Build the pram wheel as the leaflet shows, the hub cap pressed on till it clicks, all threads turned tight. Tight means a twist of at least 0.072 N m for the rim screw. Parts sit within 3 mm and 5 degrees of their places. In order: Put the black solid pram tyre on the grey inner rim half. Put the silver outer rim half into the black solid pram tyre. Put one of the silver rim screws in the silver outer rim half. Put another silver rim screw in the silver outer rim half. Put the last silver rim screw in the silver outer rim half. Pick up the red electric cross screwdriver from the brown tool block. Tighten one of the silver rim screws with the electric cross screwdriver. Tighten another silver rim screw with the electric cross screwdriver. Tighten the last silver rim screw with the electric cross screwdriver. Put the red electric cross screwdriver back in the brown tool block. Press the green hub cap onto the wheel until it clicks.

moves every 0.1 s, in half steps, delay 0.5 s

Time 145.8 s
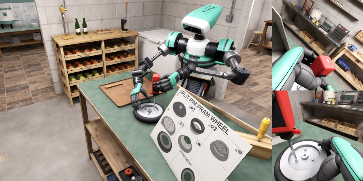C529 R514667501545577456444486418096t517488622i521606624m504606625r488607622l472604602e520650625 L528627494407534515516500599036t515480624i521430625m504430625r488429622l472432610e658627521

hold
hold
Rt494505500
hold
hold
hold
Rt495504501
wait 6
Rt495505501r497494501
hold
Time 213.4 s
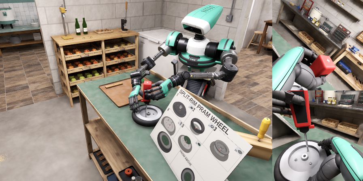C529 R511667493546577456444486418096t515487622i521606624m504606625r488606622l472605602e523646616 L515630476407533515516501599036t516480624i522430626m504430625r488430621l473433609e641624525

hold
hold
hold
Rt494511502
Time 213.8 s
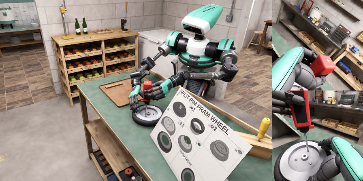C529 R511667493545577456444486418096t515487623i521606624m504606625r488606622l472605602e523646616 L515630476407533515516501599036t515480624i522430626m504430625r488430621l473433609e641624525

hold
Rt494512502
Rt494511502
Rt493510502r498494501
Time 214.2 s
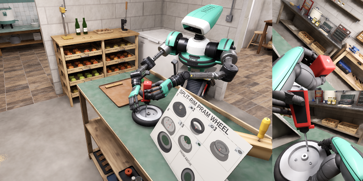C529 R511667493545577456444486418096t515487623i521606624m504606625r488606622l472605602e523646616 L515630476407533515516501599036t515480624i521430626m504430626r488430621l472433609e641624525

Rt493509501
Rt493508501r498495501
Rt493508501
Rt493507501
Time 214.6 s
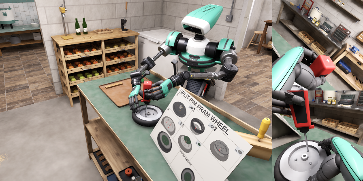C529 R511667493546577456444486418096t515487623i521606624m504606625r488607622l472605602e523646616 L515630476407533515516501599036t515480624i521430626m504430626r488430621l472433609e641624525

hold
hold
Rr498495502
Rt493507500
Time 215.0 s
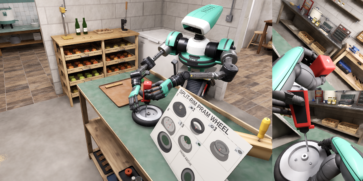C529 R511667493546577456444486418096t515487622i521606624m504606625r488606621l472605602e523646616 L515630476407533515516501599036t515480624i521430626m504430626r488430621l472433609e641624525

hold
hold
hold
hold
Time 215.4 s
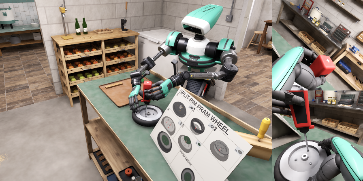C529 R511667493546577456444486418096t515487622i521606624m504606625r488606622l472605602e523646616 L515630476407533515516501599036t515480624i521430626m504430626r488430621l472433609e641624525

Rt494506501
hold
Rr498495501
Rt495507501
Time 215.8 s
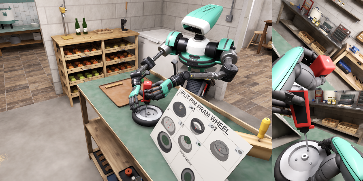C529 R511667494546577456444486418096t515487622i521606624m504606625r488607622l472605602e523646616 L515630476407533515516501599036t515480624i521430626m504430626r488429621l472433609e641624525

Rt496507501
Rt496506501
hold
hold
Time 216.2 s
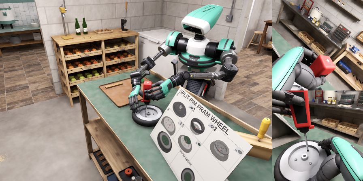C529 R511667493546577456444486418096t515486622i521606624m504606625r488606622l472605602e523646616 L515630476407533515516501599036t515480624i521430626m504430626r488430621l472433609e641624525

Lm501513496
hold
Rt496506501r497496501
hold
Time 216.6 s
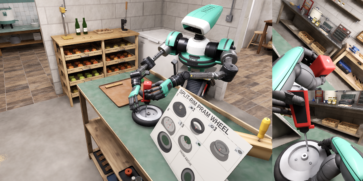C529 R511667494546577456445486418096t516487622i521606624m504606625r488607622l472605602e523646616 L515630476407534515516501599036t515480624i521430626m504430626r488430621l472433609e641624525

hold
hold
hold
Rt497506501
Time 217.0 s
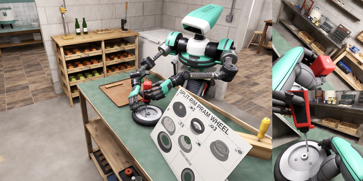C529 R511667494546577456445486418096t516487622i521606624m504606625r488607622l472605602e523646616 L515630476407534515516501599036t515481624i521430626m504430626r488430621l472433609e641624525

hold
Rr496496502
hold
hold
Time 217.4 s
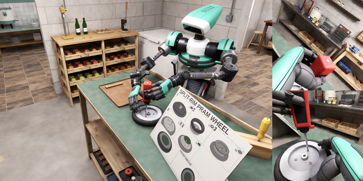C529 R511667494546577456445486418096t516487622i521606624m504606625r488607621l472605602e523646616 L515630476407534515516501599036t515481624i521430626m504430626r488430621l472433609e641624525

hold
hold
hold
hold
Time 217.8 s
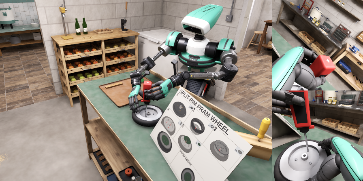C529 R511667494546577456445486418096t516487622i521606624m504606625r488607622l472605602e523646616 L515630476407534515516501599036t515481624i521430626m504430626r488430621l472433609e641624525

Rr496496501
hold
Rr496496500
hold
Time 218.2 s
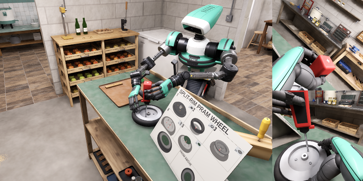C529 R511667494546578456445486418096t516487622i521606624m504606625r488607622l472605602e523646616 L515630476407534515516501599036t515481624i521430626m504430626r488430621l472433609e641624525

hold
Rr497496501
hold
hold
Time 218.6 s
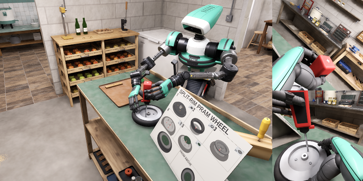C529 R511667494546577456445486418096t516487622i521606624m504606625r487607622l472605602e523646616 L515630476407534515516501599036t515481624i521430626m504430626r488430621l472433609e641624525

Rr497496502
hold
hold
hold
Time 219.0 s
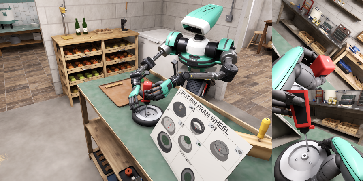C529 R511667494546577456445486418096t516487622i521606624m504606625r487607621l472605602e523646616 L515631476407534515516500599036t515481624i521430626m504430626r488429621l472433609e641624525

hold
hold
hold
hold
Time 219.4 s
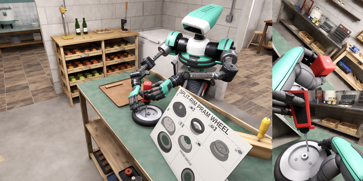C529 R511667494546577456445486418096t516487622i521606624m504606625r487607622l472605602e523646616 L515631476407534515516500599036t515481624i521430626m504430626r488429621l472433609e641624525

hold
hold
hold
hold
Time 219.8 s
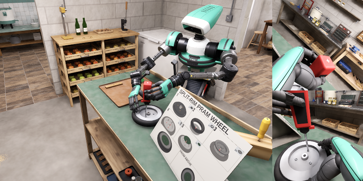C529 R511667494546577456445486418096t516487622i521606624m504606625r487607622l472605602e523646616 L515631476407534515516500599036t515481624i521430626m504430626r488429621l472433609e641624525

hold
hold
hold
Lt501459485m500513495r501504499
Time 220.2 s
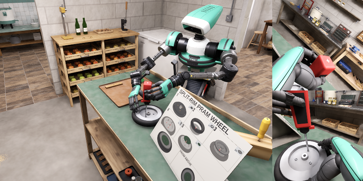C529 R511667494546577456445486418096t516487622i521606624m504606625r487607622l472605602e523646616 L515631476407534515516500599036t515481624i521430626m504430626r488429621l472433609e641624525

hold
hold
Rr497497501
hold
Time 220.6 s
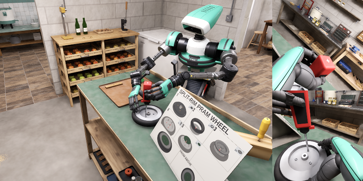C529 R511667494546577456445486418096t516487622i521606624m504606625r487607622l472605602e523646616 L515631476407534515516500599036t515481624i521430626m504430626r488429621l472433609e641624525

hold
hold
hold
hold
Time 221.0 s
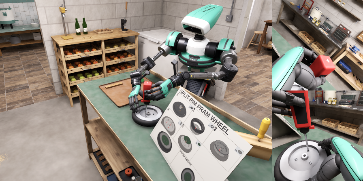C529 R511667494546577456445486418096t516487622i521606624m504606625r487607622l472605602e523646616 L515631476407534515516500599036t515481624i521430626m504430625r488429621l472433609e641624525

hold
hold
hold
hold
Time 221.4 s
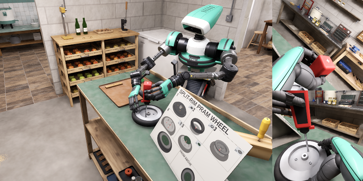C529 R511667494546577456445486418096t516487622i521606624m504606625r487607622l472605602e523646616 L515631476407534515516500599036t515481624i521430626m504430625r488429621l472433609e641624525

hold
hold
hold
hold
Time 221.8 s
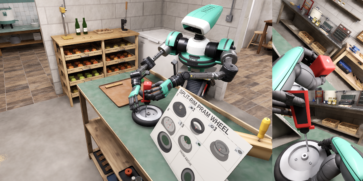C529 R511667494546577456445486418096t516487622i521606624m504606625r487607622l472605602e523646616 L515631476407534515516500599036t515481624i521430626m504430625r488429621l472433609e641624525

hold
hold
hold
Rr498497500
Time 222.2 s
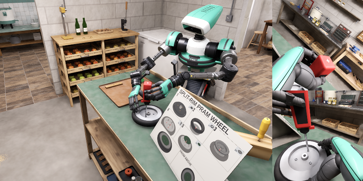C529 R511667494546577456445486418096t516487622i521606624m504606625r487607622l472605602e523646616 L515631476407534515516500599036t515481624i521430626m504430625r488429621l472433609e641624525

hold
hold
Rr497497501 L496508498500502500500
hold
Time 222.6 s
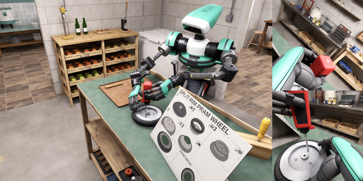C529 R511667494546577456445486418096t516487622i521606624m504606625r487607622l472605602e523646616 L515631476407534514516500599036t515481624i521430626m504430625r488429621l472433609e641624525

Rr497497502
hold
hold
Rt496505500
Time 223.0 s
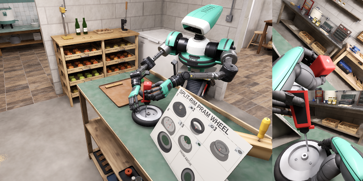C529 R511667494546577456445486418096t517487622i521606624m504606625r488607621l472605602e523646616 L515631476407534514516501599036t515481624i521430626m504430625r488430621l472433609e641624525

hold
hold
hold
Rr497496501
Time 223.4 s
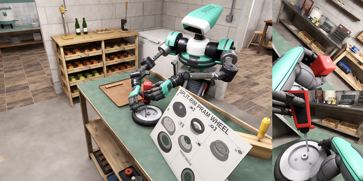C529 R511667494545578456445486418096t517487622i521606624m504606625r488607622l472605602e523646616 L515631476407534514516501599036t515481624i521430626m504430625r488430621l472433609e641624525

hold
hold
hold
hold
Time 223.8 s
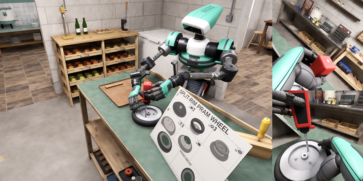C529 R511667494545578456444486418096t517487622i521606624m504606625r488607622l472605602e523646616 L515631476407534514515501599036t515481624i521430626m504430625r488430621l472433609e641624525

Rt495505501
L498508500
hold
hold
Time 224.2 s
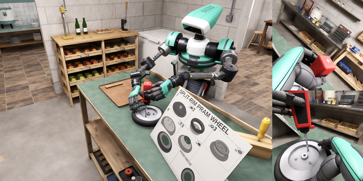C529 R511667494545578456444486418096t517487621i521606624m504606625r488607622l472605602e523646616 L515631476407534514515501599036t516481624i521430625m504430625r488430621l472434609e641624525

hold
hold
Lm501512496r500502500l501501500
hold
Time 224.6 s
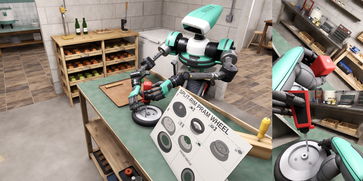C529 R511667493545577456444486418096t517487622i521606624m504606625r488607622l472605602e523646616 L515631476407534514515501599036t516481624i521430625m504430625r488430621l472434609e641625525

hold
hold
hold
Rr497497501 L498504500500502500500
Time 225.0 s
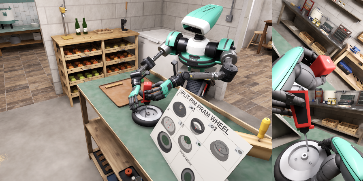C529 R511667493545577456444486418096t517487622i521606624m504606625r488607622l472605602e523646616 L515631476407534514515501599036t516481625i521430625m504430625r488430621l473434609e641625525

L498502502500498500500
L496502502502496500500
Rt494505501 L498500502502492500500
L498498500502494500500t499459484r500504500
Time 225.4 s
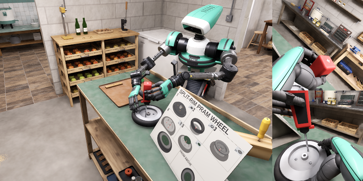C529 R511667493545577456444486418096t517487622i521606624m504606625r488607622l472605602e523646616 L515631476407534513515501599036t516481625i521430625m504430625r488430621l473434609e641625525

L498492500500496500500
L498482498
L498470500r500505499l502502499
L500454500e500472496
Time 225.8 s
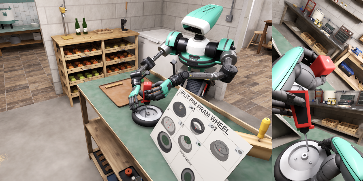C529 R511667493545577456444486418096t517487622i521606624m504606625r488607621l472605602e523646616 L515631476406534509510501600036t515481624i521430625m504430625r488430622l473434609e640626525

Rt494504500r496495502 L504440500t503459485i499521493r500507498l502502499e502466496
L510440500e508466494
Rr497493502 L522436502500496500500t504459485l501501500e518472490
Rt496502500 L554452507502486500500e550490483
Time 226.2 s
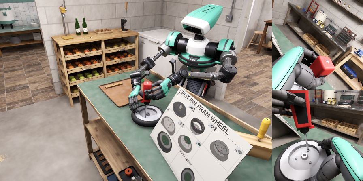C529 R511667493545577455444486418096t517489622i521606624m504606625r488609621l472605602e523646616 L514629476406535507508500600036t512481624i521431625m504430625r488429622l472433609e640626525

Rr498492502 L588474512502476500500e578508479
Rr498491503 L610492516500470500500e592516480
R500514500 L614498518500470500500e590516486
R500502500 L612500516500470500500e586510493
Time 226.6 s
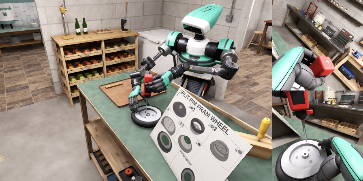C529 R511667493545577456444486418096t516490622i521606624m504606625r487610621l472605602e523646616 L516616477406534506507501600036t513481624i521431625m504430625r487429622l473432609e642619524

R500490502r498490502 L612504514502470500500e580508499
R500478502t497502500 L612502504500470500500e576504503
R502470502t500499501 L614500496500468500500e570500507
R502466502t502497501r501505499 L612500482502466498500t505458484r501506499l500501500e564498507
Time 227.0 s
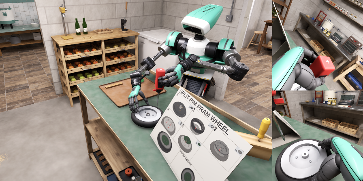C529 R511667493545577456444486418096t516490622i521606624m504606625r487609621l472605602e523646616 L537612479407534488488500599036t513481624i521431625m504430625r487430622l473432609e659621520

R502466502t503497500r502507499 L607500468502466500500e558496509
R500480500t502498500 L601502452502466500500e550496509
Rr501503499 L595502440500466500500e540494509
L587500429500466498500e528496508
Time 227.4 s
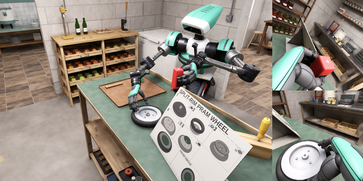C529 R511664493545578457444487418096t512491623i521606624m504606625r485599623l472605602e523644616 L560612480411534468466500594036t513481624i520431625m504430625r487430622l473432609e675622520

L579500421500466498500e518496506
L575498419502468500500e510496504
L573500417502468500500e502496500
L573498415500468500500e498498498
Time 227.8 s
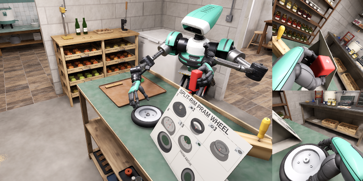C529 R511659493545578457444487418096t515488623i521606624m504606625r487606622l472605602e522643615 L581612470421534448445500584036t514481624i521430625m504430625r488430622l472432609e685621522

L569498413500470500500e490498496
L569498415500470500500r500507498l500502500e488496496
L569496417500470500500e482494494
L567498421500470500500e476494492
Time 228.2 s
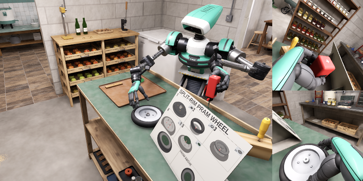C529 R511659493546578457444487418096t515488623i521606624m504606625r487607622l472605602e522642615 L598612453435535432428499569036t514481624i521430625m504430625r488430622l472433609e688620523

L559500427500472500500e472496492
L541512449500480500500e480500496
L522520474500490500500
L508516492
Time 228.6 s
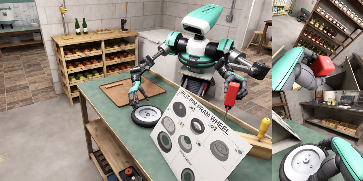C529 R511659493545578457444487418096t515488623i521606624m504606625r487607622l472605602e522643615 L613612434451535420415500552036t514481624i520430625m504430625r488430622l472433609e686620522

hold
hold
hold
hold
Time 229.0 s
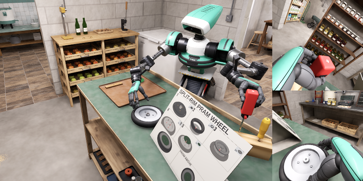C529 R511659493546578457444487418096t515488623i521606624m504606625r487607622l472605602e522642615 L622615423463535414408500539036t515481624i520430625m504430625r488430622l472433609e682619522

hold
R502496504 L502494504
hold
R500498502 L500494504498498500500
hold
L500498502500500500500
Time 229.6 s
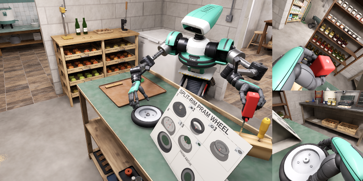C529 R511660493546578457444487418096t515488623i521606624m504606625r487607622l472605602e522642615 L622616422463535414408500539036t515481624i520430625m504430625r488430622l472433609e682620522

hold
L500506500504500500500
L500516498506500500500
L498520498
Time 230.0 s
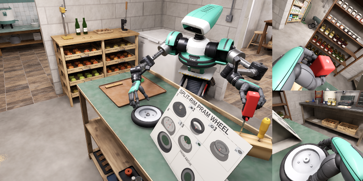C529 R511659493546578457444487418096t515488623i521606624m504606625r487607622l472605602e522642615 L622615423464534413408500538036t515481624i520430625m504430625r488430622l472433609e682620522

L500520500
L500524502
L502528502
L500536502
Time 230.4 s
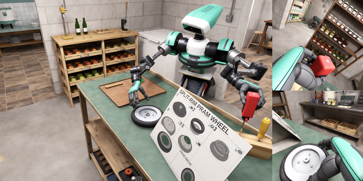C529 R511659493546578457444487418096t515488623i521606624m504606625r487607622l472605602e522642615 L622617422464537414408499539036t515481624i520430625m504430625r488430622l472433609e682620521

L500544502
L500546502
L500540502e504508502
L500528502
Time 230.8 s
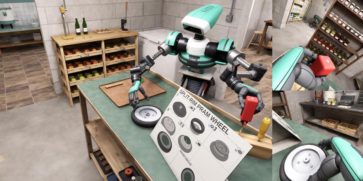C529 R511659493546578457444487418096t515488623i521606624m504606625r487607622l472605602e522642615 L622623422464537414408499539036t515481624i520430625m504430625r488430622l472433609e682622522

L500518502
L502508500
hold
hold
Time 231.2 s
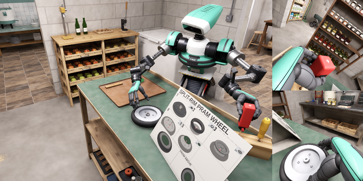C529 R511659493546578457444487418096t515488623i521606624m504606625r487607622l472605602e522642615 L622632422464537415408499539036t515481624i520430625m504430625r488430622l472433609e683625522

L500498502
hold
hold
L500498502
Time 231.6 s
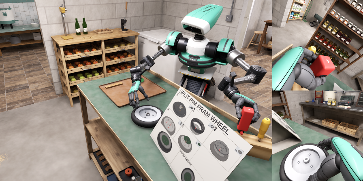C529 R511659493546578457444487418096t515488623i521606624m504606625r487607622l472605602e522642615 L622635422464537415408499539036t515481624i520430625m504430625r488430622l472433609e683626522

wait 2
L500500500t503466489i500517495m500510496r500505499l501501500
Lt501486498i500507499m500504499r500502500
Lt500501500i500499500m500499500r500499500l500499500
Li500499500r500499500
Lt500501500i500498500m500498500r500498500l500497500
Lt500501500i500498500m500498500r500497500l500497500
Lt500504500i500495500m500495500r500494500l500493500
Lt500507500i500491500m500490500r500490499l501488500
Lt500510500i500486500m500486500r500487499l500482500
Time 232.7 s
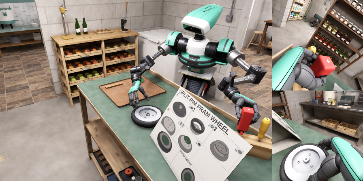C529 R511659493546578457444487418096t515488623i521606624m504606625r487607622l472605602e522642615 L622635422464537414408499539040t515484625i521428626m504428625r487429622l472433609e683626522

Lt500508500m500489500r500489499l500486500
Lr500493500l500493499
Ll500498499
hold
hold
